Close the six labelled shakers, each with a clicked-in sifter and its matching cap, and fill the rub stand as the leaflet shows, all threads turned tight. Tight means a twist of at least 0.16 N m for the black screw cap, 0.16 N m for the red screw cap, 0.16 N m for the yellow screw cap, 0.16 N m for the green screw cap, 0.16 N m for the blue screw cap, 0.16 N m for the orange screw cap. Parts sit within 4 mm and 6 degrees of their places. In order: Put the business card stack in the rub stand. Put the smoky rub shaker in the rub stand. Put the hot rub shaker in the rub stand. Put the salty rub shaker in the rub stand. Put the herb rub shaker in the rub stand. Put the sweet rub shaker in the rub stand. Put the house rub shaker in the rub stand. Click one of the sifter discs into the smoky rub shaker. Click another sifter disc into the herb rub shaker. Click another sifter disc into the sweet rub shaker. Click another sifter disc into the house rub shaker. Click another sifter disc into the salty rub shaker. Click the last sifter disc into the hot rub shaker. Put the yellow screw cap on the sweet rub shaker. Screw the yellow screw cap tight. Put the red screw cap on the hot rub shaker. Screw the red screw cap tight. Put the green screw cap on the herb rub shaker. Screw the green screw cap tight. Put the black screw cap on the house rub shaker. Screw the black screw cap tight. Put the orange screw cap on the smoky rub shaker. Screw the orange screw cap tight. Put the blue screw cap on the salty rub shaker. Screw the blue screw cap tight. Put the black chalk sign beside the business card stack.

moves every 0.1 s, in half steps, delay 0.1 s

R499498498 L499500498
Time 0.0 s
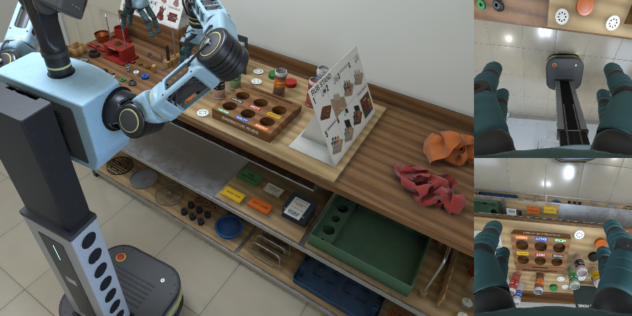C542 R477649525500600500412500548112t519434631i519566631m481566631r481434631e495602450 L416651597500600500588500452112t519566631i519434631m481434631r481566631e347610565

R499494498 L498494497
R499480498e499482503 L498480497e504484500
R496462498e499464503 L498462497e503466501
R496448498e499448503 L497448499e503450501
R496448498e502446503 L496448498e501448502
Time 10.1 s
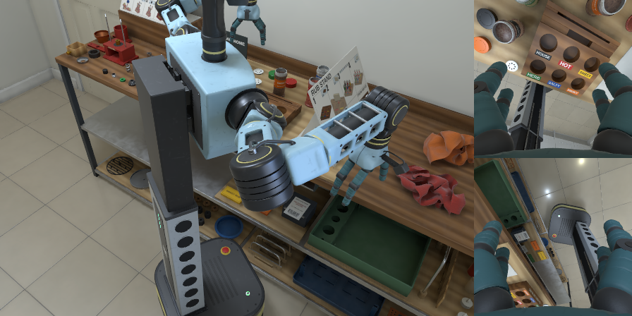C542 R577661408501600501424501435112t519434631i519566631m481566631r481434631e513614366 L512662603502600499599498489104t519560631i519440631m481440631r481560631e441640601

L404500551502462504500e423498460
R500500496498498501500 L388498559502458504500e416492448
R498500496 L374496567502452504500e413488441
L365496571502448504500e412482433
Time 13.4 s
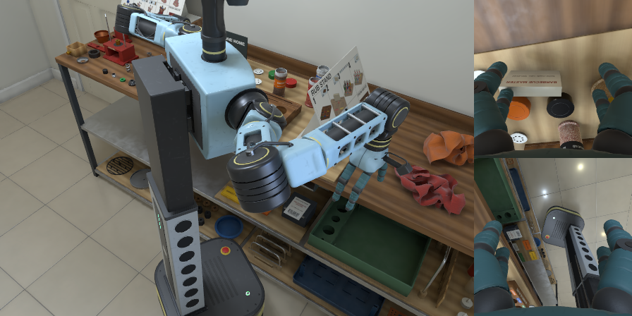C542 R577662408500600500427500431112t519434631i519566631m481566631r481434631e513615366 L447718638501600500570499571104t519560631i519440631m481440631r481560631e411635576

R501500497 L510448442
L512480434e479484461
L511514437498500501500e482496466
L509542453498500501500
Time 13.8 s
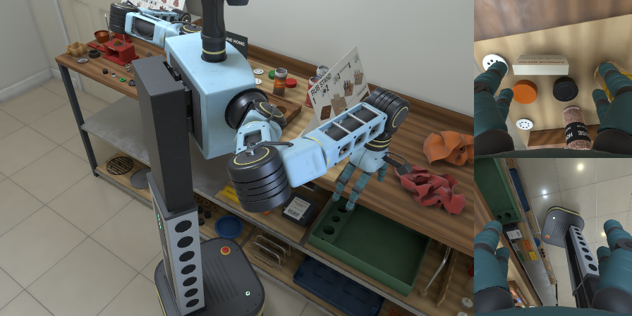C542 R577662407500600500427500431112t519434631i519566631m481566631r481434631e513615366 L449711630500600501570499572104t519560631i519440631m481440631r481560631e408632569

L506554472
L503544486
hold
hold
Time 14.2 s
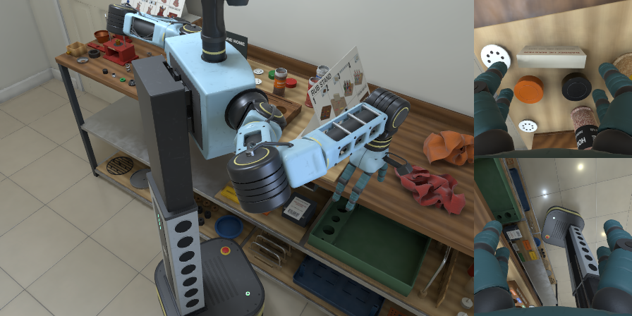C542 R577662408500600500427500431112t519434631i519566631m481566631r481434631e513615366 L450719625500600500570500572104t519560631i519440631m481440631r481560631e408633570

hold
hold
hold
L500500500
Le494526492
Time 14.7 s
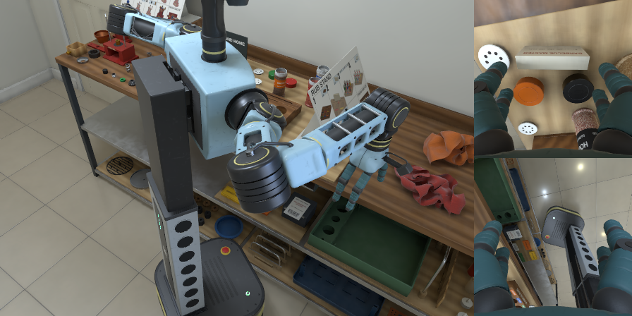C542 R577662407500600500427500431112t519434631i519566631m481566631r481434631e513615366 L450719625500600500570500571104t519560631i519440631m481440631r481560631e408633570

Re500500500 Le491554482
Le489580474
Le493586473
Le500592474
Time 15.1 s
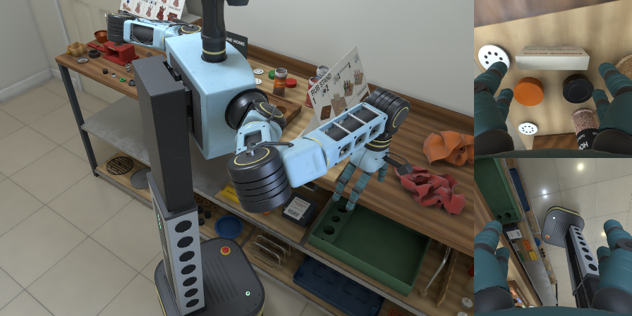C542 R577662407500600500427500431112t519434631i519566631m481566631r481434631e513615366 L450719625500600500570500571104t519560631i519440631m481440631r481560631e406642566

Le505588474
Le505566481
hold
hold
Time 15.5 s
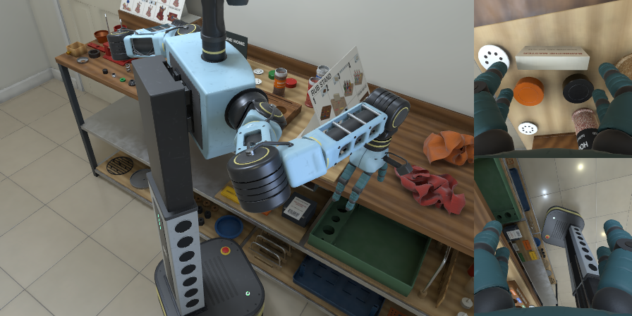C542 R577662407500600500427500431112t519434631i519566631m481566631r481434631e513615366 L449719625500600500570500572104t519560631i519440631m481440631r481560631e407653563

L502500499
hold
hold
L500512500e500492504
L500524500e499482509
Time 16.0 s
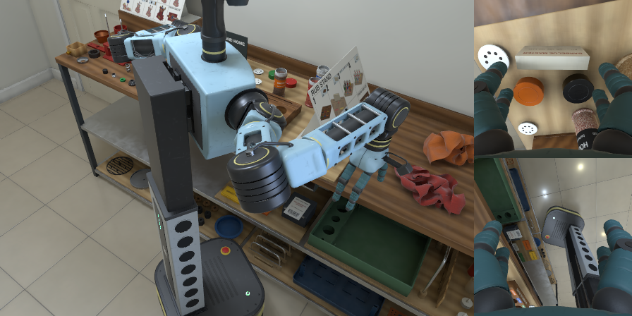C542 R577662407500600500427500431112t519434631i519566631m481566631r481434631e513615366 L450720625500600500570500572104t519560631i519440631m481440631r481560631e407654563

L499534498e501480513
L499534498t500494500i500505500m500505500r500495500e501480513
L499524498t500488500i500511500m500511500r500488500
Li500511500m500511500
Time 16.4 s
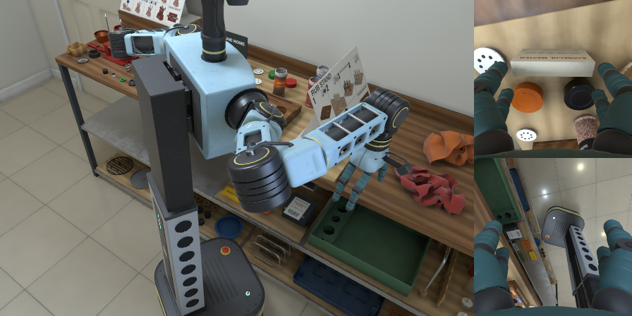C542 R577662407500600500427500431112t519434631i519566631m481566631r481434631e513615366 L450725625500600500570500571094t519555631i519444631m481444631r481556631e407651565

Lt500497501i500505501m500505501r500495501
L500502500t500488501i500521501m500521501r500480501
Lt500474499i500541496m500539496r500462496
L500496500t500465496i500552490m500549489r500451489
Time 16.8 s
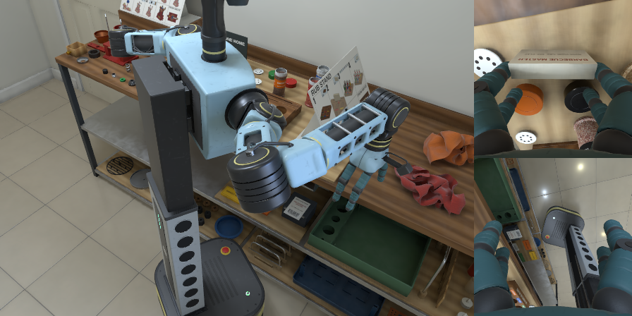C542 R577662407500600500427500431112t519434631i519566631m481566631r481434631e513615366 L450725625500600500570500571084t519550632i519449632m481464633r481536633e407650565

L502470499t500468497i500549492m500535491r500465491e497474503
L504438498t500466494i500548489m500516493r500484493e494460500
L516402496t500473497i500538494m500491502r500508502e494456500
L531380491500498500500t500481499i500528498m500481505r500519505e496468502
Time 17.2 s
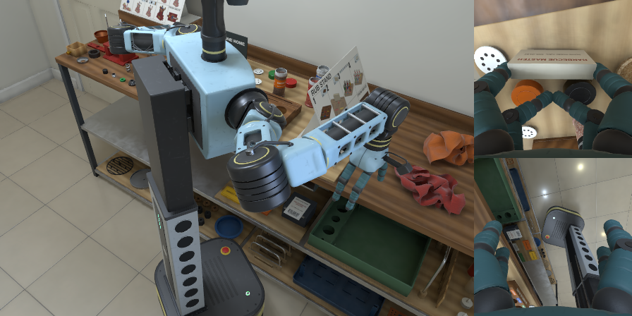C542 R577662408500600500427500431112t519434631i519566631m481566631r481434631e513614366 L450718625500600500570500572083t519547631i519448631m481493625r481508625e406646565

L553376487500484500500t500486499i500524499m500477505r500523505e503478512
L575382482500466500500t500489500i500520500m500480504r500521504e511486528
L597398477498448501500t500491500i500518500m500485502r500515502e522490547
L614414472498434501500t500491501i500515501m500489501r500511501e532496562
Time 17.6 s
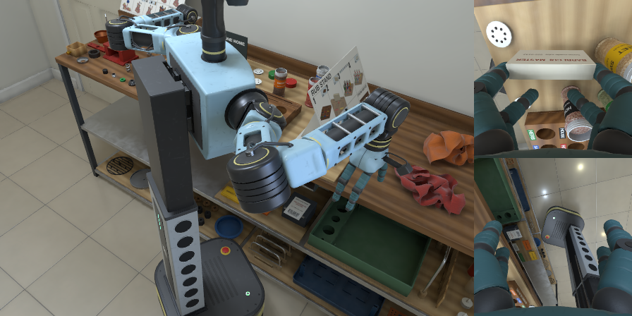C542 R577662407500600500427500431112t519434631i519566631m481566631r481434631e513615366 L460699623500600501559499581084t519548631i519447630m481469631r481531631e407643567

L628434469498426501500t500492500i500514500m500492500r500508500
L638450467499422498500i500513501m500493500r500506500
L641464465499422498500t500493501i500512501r500505500
L645474464499422498500i500511501m500496500r500504500
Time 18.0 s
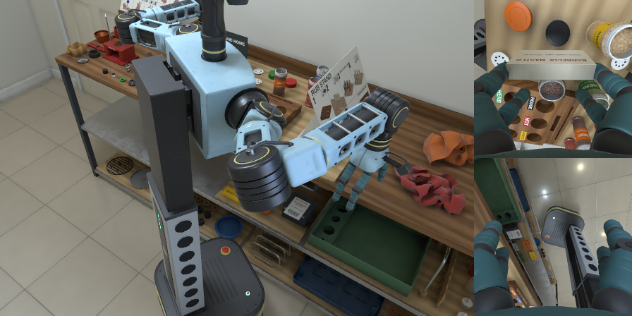C542 R577662407500600500427500431112t519434631i519566631m481566631r481434631e513614366 L480690618500600501522499597085t519549630i519447630m481461631r481539631e415642580

L644484462499422498500e590488593
L646492461499422498500m500498500r500502500e604490589
L645500464499422498500t500493500m500498500
L645506464499422498500i500510501
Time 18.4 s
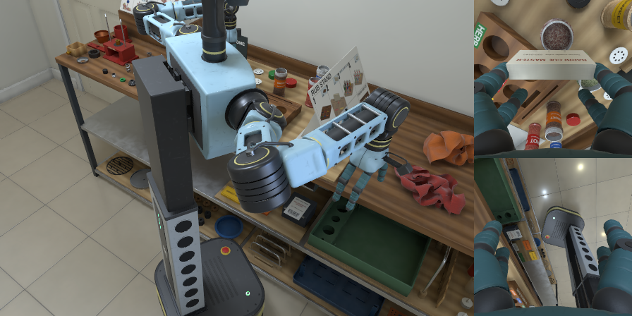C542 R577662407500600500427500431112t519434631i519566631m481566631r481434631e513615366 L503688612499600500480500598085t519549631i519447630m481459631r481541631e429640594

L645514464499422498500r500501500
L644524462499422498500
L639540464499422498500
L631556465501424497500r500501500
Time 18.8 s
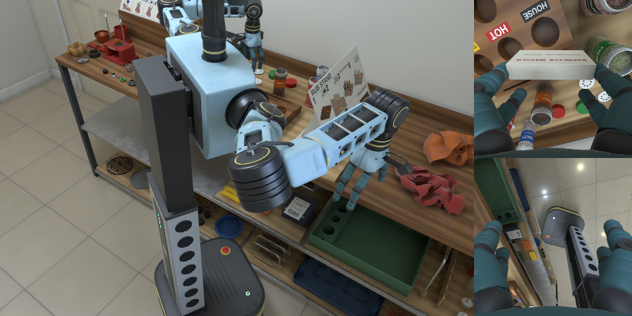C542 R577662408500600500427500431112t519434631i519566631m481566631r481434631e513615366 L525692607499600500442500581085t519549631i519447630m481458631r481542631e450637604

L611576471501434497500
L588590477501448497500
L554594484501468497500
L528584490
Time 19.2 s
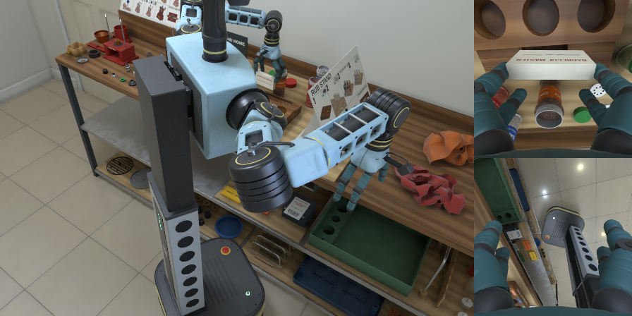C542 R577662407500600500427500431112t519434631i519566631m481566631r481434631e513615366 L541705603499600500420499559085t519549631i519447630m481458631r481542631e466638607

L511558495
hold
hold
hold
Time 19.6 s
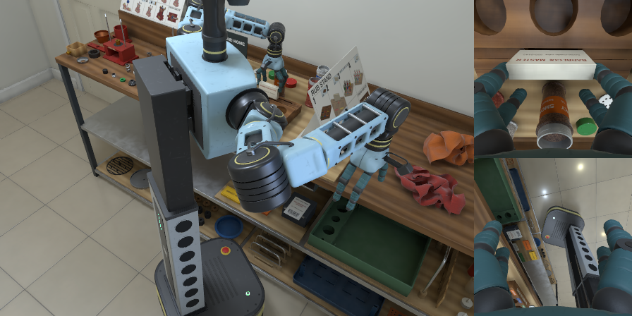C542 R577662407500600500427500431112t519434631i519566631m481566631r481434631e513615366 L543712603500600500418500557085t519549631i519447630m481458631r481542631e468640607

hold
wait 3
L496498500
hold
hold
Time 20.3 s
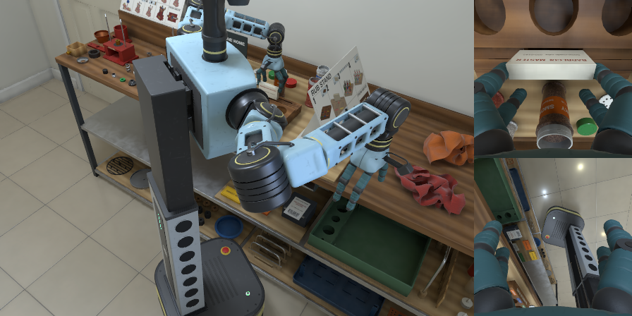C542 R577662407500600500427500431112t519434631i519566631m481566631r481434631e513615366 L543712603500600500418500557085t519549631i519447630m481458631r481542631e468640607

hold
L497500499
L496504502498500501500
L496510502
L496518502
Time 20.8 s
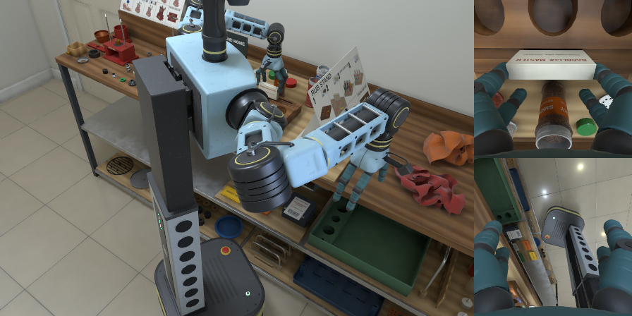C542 R577662407500600500427500431112t519434631i519566631m481566631r481434631e513615366 L542713603500600500418500557085t519549631i519447630m481458631r481542631e468640607

L498528501
L497534499
L497538499e511504500
L497538499
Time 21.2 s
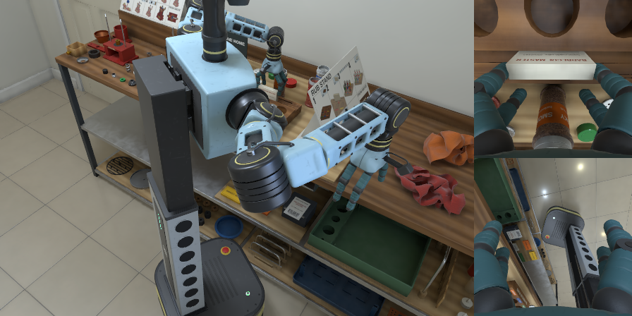C542 R577662407500600500427500431112t519434631i519566631m481566631r481434631e513615366 L542718603499600499418500557085t519549631i519447630m481458631r481542631e469641607

L497534499
L497530499
L497520499
hold
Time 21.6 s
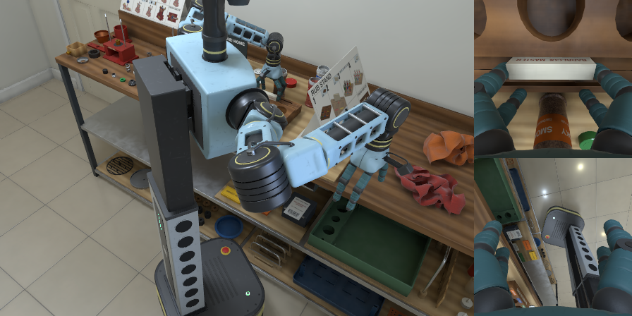C542 R577662407500600500427500431112t519434631i519566631m481566631r481434631e513615366 L542723603499600499418500557085t519549631i519447630m481458631r481542631e470642607

hold
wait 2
Lt500497500i500505501
Lt500499500i500499500
Lt500502500i500498500m500498500r500502500
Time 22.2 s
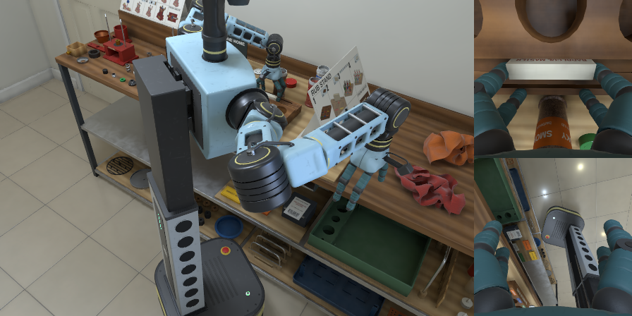C542 R577662407500600500427500431112t519434631i519566631m481566631r481434631e513615366 L542723603500600499418500557087t519549630i519446630m481458631r481542631e471642607

Lt500504500i500496500m500495500r500505500
Lt500511500i500491500m500485500r500514500
Lt500511500i500490500m500484500r500516500
Lt500507501i500496501
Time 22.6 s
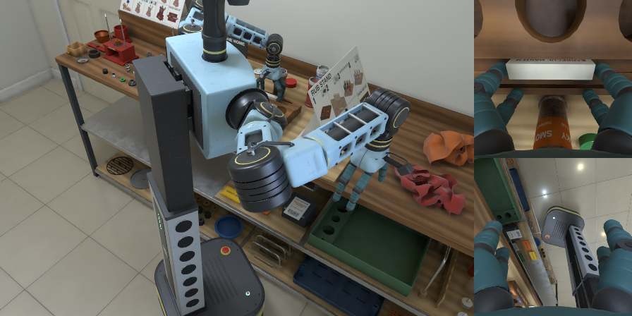C542 R577662407500600500427500431112t519434631i519566631m481566631r481434631e513615366 L542723603500600499418500557104t519558631i519438630m481447632r481553632e470642607

Li500501501
hold
Lt500499500
L499484498i500502500m500499500
L499460498
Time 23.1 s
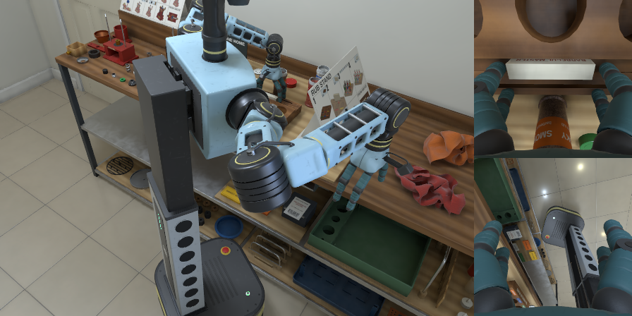C542 R577662407500600500427500431112t519434631i519566631m481566631r481434631e513615366 L542723603500600499418500557105t519560631i519439631m481441631r481559631e470642607

L501426502500514500500t500490500i500512500m500511500r500489500
L502398506500536500500t500489500i500512500
L508384514500560500500t500489500i500512500m500511500r500489500
L517384525500580500500t500489500i500512500m500510500r500490500
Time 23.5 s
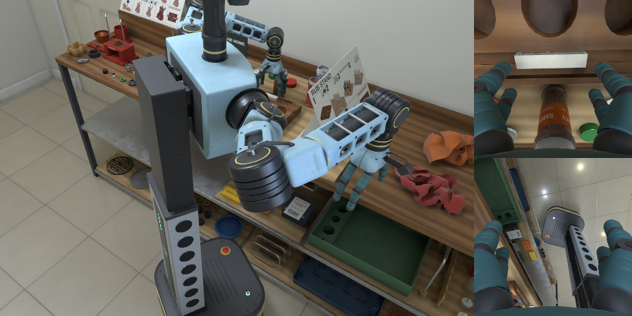C542 R577662407500600500427500431112t519434631i519566631m481566631r481434631e513615366 L543712604500600499424500565086t519551631i519449631m481449632r481551631e468639607

L528400542500590500500t500489500i500512500m500511500r500489500
L543426562500594500500t500489500i500511500m500511500r500489500
L550456574500594500500t500498500i500505500m500504500r500496500e557484496
L553484576502594499500t500487498i500521497m500520497r500480497
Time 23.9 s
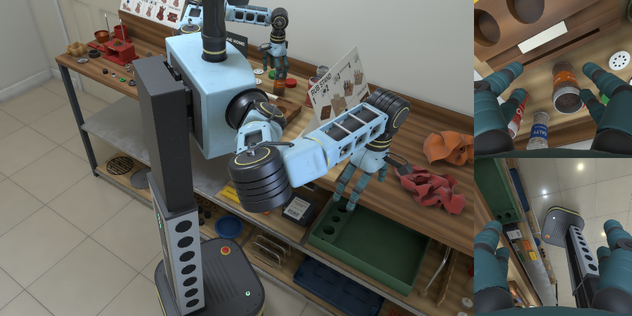C542 R577662407500600500427500431112t519434631i519566631m481566631r481434631e513614366 L547697611500600499462501593061t519538631i519461631m481460632r481540632e473636607

L540510561502582499500t500497499i500505499m500505499r500495499
L525532539502560499500t500484497i500522495m500523495r500477495
L510538520502536499500t500504501i500493501m500494501r500506501
Lm500493501r500507501
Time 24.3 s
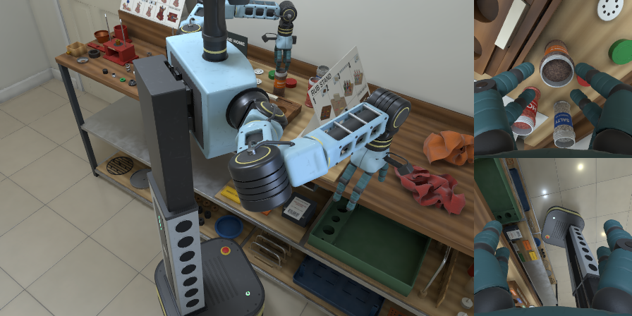C542 R577662408500600500427500431112t519434631i519566631m481566631r481434631e513614366 L554699620499600499504501600037t519528630i519476629m481474629r481526629e480637606

L498514501502508499500
hold
Li500497500
hold
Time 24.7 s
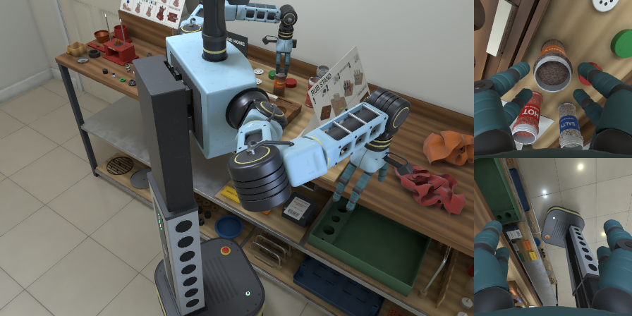C542 R577662407500600500427500431112t519434631i519566631m481566631r481434631e513614366 L554702620499600500509500600055t519536631i519465631m481464631r481536631e480637606

hold
L499510498501500497500
L499522498
L497530499
L498532501
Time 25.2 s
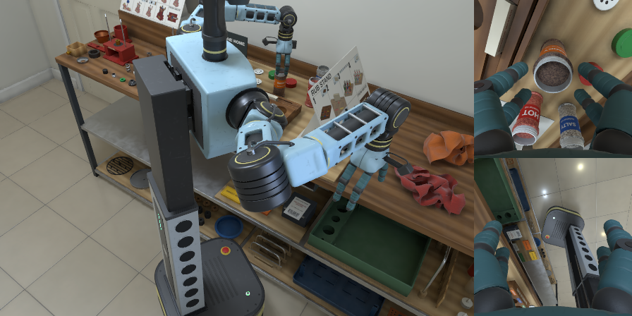C542 R577662407500600500427500431112t519434631i519566631m481566631r481434631e513614366 L554704620500600500509500600056t519536631i519464631m481464631r481536631e480638606

L498522501
hold
hold
Lt500494500i500506500m500506500r500494500
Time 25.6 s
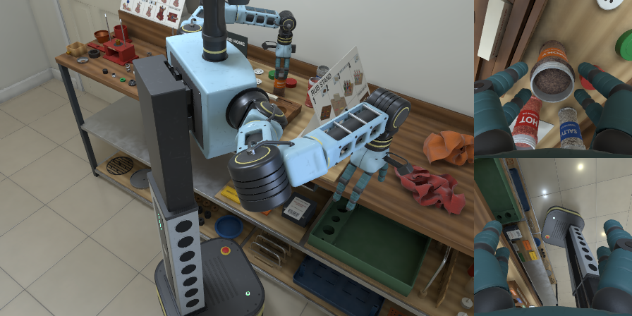C542 R577662407500600500427500431112t519434631i519566631m481566631r481434631e513614366 L554707620500600500509500600056t519536631i519464631m481464631r481536631e480639606

Lt500488500i500512500m500512500r500488500
Lt500488500i500512500m500512500r500488500
Lt500489500i500512500m500512500r500488500
Lt500495498i500508498m500508498r500493498
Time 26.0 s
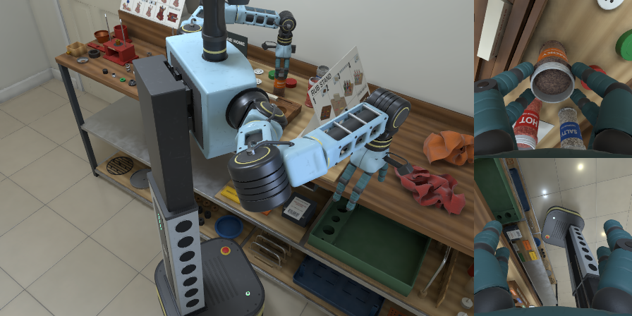C542 R577662407500600500427500431112t519434631i519566631m481566631r481434631e513614366 L554707620500600500509500600038t519527632i519472631m481473631r481527631e480639606

Lt500496498i500507498r500494498
L499498498t500490497i500513496m500512496r500488496
L498474496500502500500i500514497m500513497r500487497
L496444491500504500500t500489498i500515497m500514497r500486497
L493414477500510500500t500489497i500516496m500516496r500486496
